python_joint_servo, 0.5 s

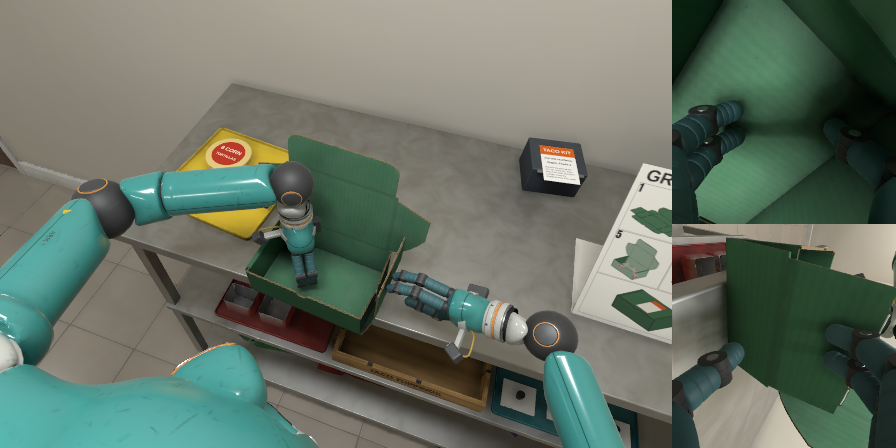R joints 22 53 -15 109 111 -57 -74, 424 -143 954, 19 91 -36, -18 40 90, 62, tips 0 -40 145, 12 40 147, -12 39 147. L joints 73 36 -61 92 74 -93 -79, 462 73 879, 0 -2 -100, 83 56 -1, 62, tips 0 40 146, 12 -39 147, -12 -39 147. Torso joints 484. Base. Camera 25 -158 1633, 58 21 -79, 34 -94 0
right.servo_j([0.384, 0.925, -0.256, 1.902, 1.930, -0.996, -1.284])
right.gripper.move(0.062)
right.move_thumb(0.000, -0.040, 0.145)
right.move_index(0.012, 0.040, 0.147)
right.move_middle(-0.012, 0.039, 0.147)
left.servo_j([1.277, 0.635, -1.065, 1.613, 1.289, -1.630, -1.379])
left.gripper.move(0.062)
left.move_thumb(0.000, 0.040, 0.146)
left.move_index(0.012, -0.039, 0.147)
left.move_middle(-0.012, -0.039, 0.147)
torso.move(0.484)
base.move(0.000, 0.000, 0.000)

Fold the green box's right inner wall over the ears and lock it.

right.servo_j([0.742, 0.917, -0.493, 1.871, 1.680, -1.135, -1.158])
right.gripper.move(0.063)
left.servo_j([1.264, 0.635, -1.076, 1.616, 1.269, -1.613, -1.379])
left.gripper.move(0.064)
left.move_thumb(0.000, 0.041, 0.146)
left.move_index(0.012, -0.043, 0.148)
left.move_middle(-0.012, -0.038, 0.147)
torso.move(0.483)
